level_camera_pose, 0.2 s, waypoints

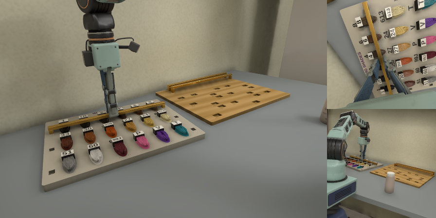R -158 225 537, 0 100 0, 46 0 -89, 17. Base. Camera 275, -1 40 92, 100 4 0
R460556384500600500546500411017 B500500500

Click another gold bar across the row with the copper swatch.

R461556384500600500546500411026
